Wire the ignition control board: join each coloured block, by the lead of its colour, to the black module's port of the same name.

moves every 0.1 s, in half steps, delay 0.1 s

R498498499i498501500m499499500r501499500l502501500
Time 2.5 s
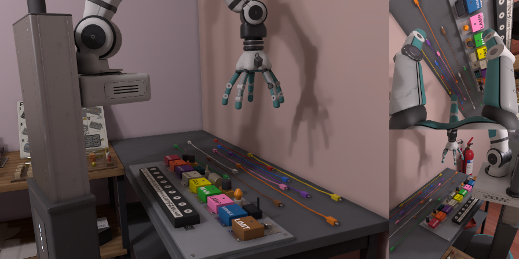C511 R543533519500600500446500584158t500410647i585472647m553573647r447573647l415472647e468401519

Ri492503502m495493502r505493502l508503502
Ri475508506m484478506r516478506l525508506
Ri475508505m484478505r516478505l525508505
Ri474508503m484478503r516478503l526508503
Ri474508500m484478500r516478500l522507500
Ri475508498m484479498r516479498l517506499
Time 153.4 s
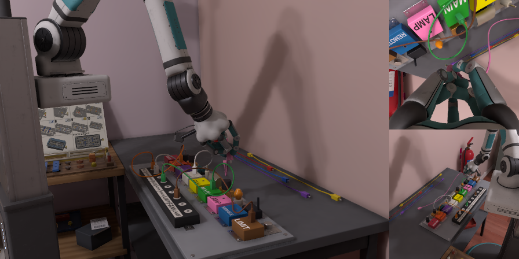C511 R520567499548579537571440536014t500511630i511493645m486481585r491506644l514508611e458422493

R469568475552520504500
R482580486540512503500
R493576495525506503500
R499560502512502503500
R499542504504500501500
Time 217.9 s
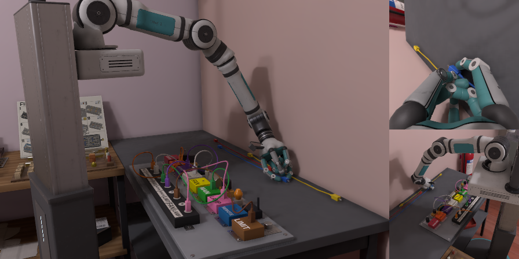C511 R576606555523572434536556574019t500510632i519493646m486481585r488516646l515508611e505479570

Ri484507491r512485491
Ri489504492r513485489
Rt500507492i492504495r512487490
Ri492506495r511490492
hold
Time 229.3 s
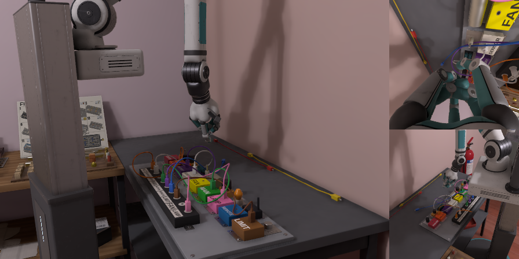C511 R513566561518589541412495548020t500511631i520493647m486481585r488517646l515508611e495408534

R535500568495442470500
R535502570493444469500
R534504572494444467500
R533506574494444467500
R534508576494444467500
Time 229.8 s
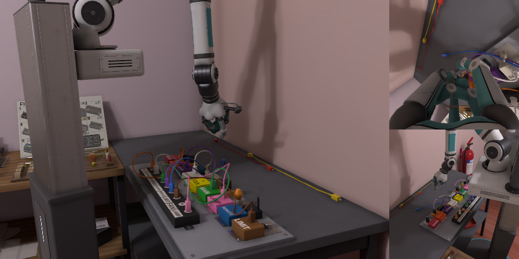C511 R522567581520587546403524496020t500511631i520493647m486481585r488517646l515508611e496411548

R532518577494446467500t500507492
R517540576495448474500
R499564566495456481500
R487574544495470491500
R480572522496484499500
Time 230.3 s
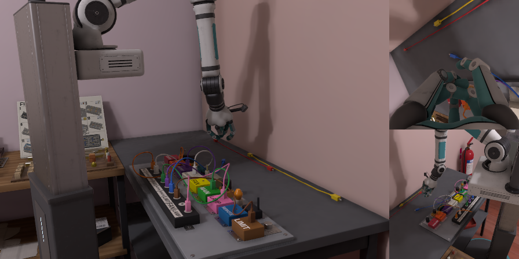C511 R527578601517585550423543453020t500511631i520493647m486481585r488517646l515508611e499422562

R486558509499492502500
R493540506t500507492
R499520504
hold
R500498500500500500500
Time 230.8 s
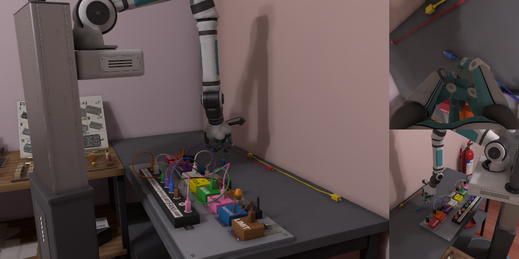C511 R524590604514586549425542448020t500511632i520493647m486481585r488517646l515508611e503435567

hold
hold
R504510510507500499500
R507526526515498495500t500507492
R510542540524498494500
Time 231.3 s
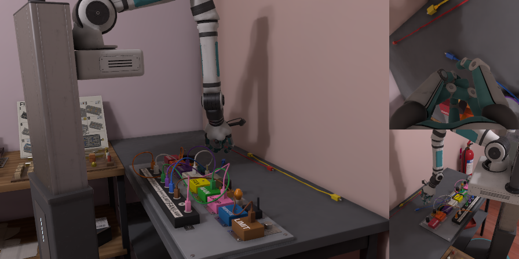C511 R525591606514584552426544450020t500511631i520493647m486481585r488517646l515508611e503436567

R513550548528498494500
R512552541524498494500
R508546529515498495500
R502532516508500497500t500507492
R501518507
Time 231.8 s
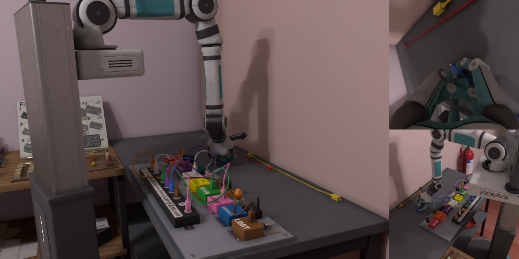C511 R528604617516573567429555457020t500511631i520493647m486481585r488517646l515508611e506456569

R499508502t500507492
hold
Ri500501500r500500501
Ri501503499r500501501
Ri491506499r507491499
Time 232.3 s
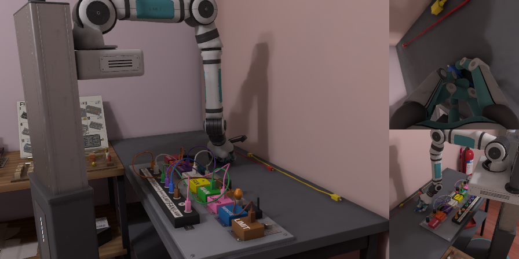C511 R528606618517572567429556458019t500511631i519493647m486481585r488515646l515508611e506459570

Ri485507494r511486493
Rt500507492r511487492
R501498498i490504495r508491493
Rr509493494
Rr509494494
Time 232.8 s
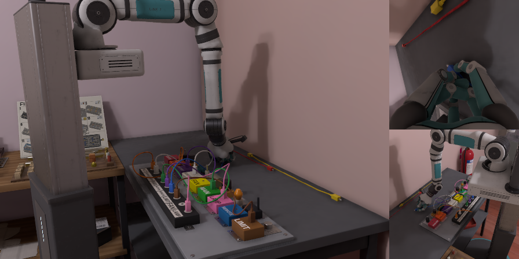C511 R528606618517572567429556458015t500511631i513495646m486481585r491509645l515508611e506460570

hold
hold
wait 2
R500482496
R501464492
R504446480502506501500
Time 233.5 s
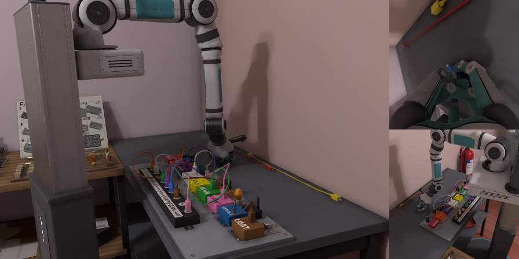C511 R528605617517572567429556458014t500511631i513495646m486481585r491509645l515508611e506458570

R508434464502514505500
R517420442506526513500
R521412426509536521500
R520418422512546529500
R518430423514550534500
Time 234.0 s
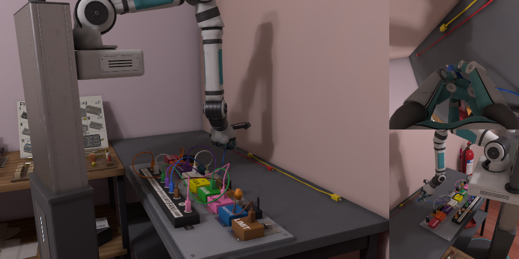C511 R532586606523571566418551474015t500511631i513495646m486481585r492509645l515508611e507440561

R513446425516550535500
R507458428518550535500
R506466427518552535500
R504472426518552535500
R502478425519552533500
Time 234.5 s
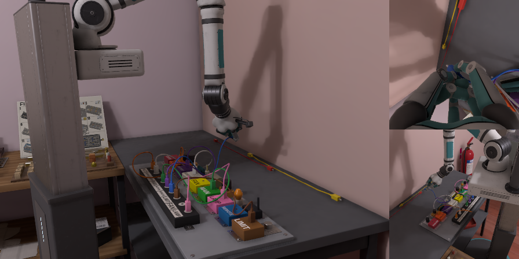C511 R536572586531570564405521523015t500511631i513495646m486481585r491509645l515508611e506427544

R500480425520550532500
R500482425522550532500
R498486424522552532500
R496490425522552532500
R496490425524552531500
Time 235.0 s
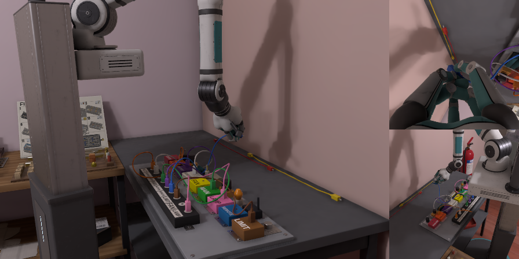C511 R536567566539569560426485565015t500511631i513495646m486481585r491509645l515508611e504422528

R496492425525552529500
R496494425526552527500
R496494425526552527500
R494496424526550527500
R492496423528550526500
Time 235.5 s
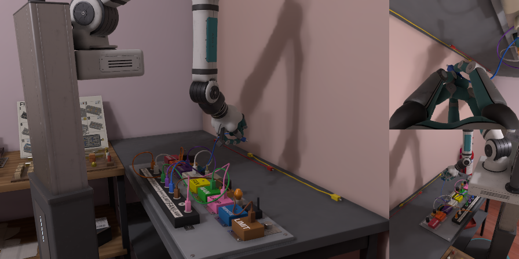C511 R536566545549568555472453584015t500511631i513495646m486481585r491509645l515508611e501421512

R492498423529552525500
R492498423530552523500
R492500423530552523500
R492500423532552522500
R493500422533552520500
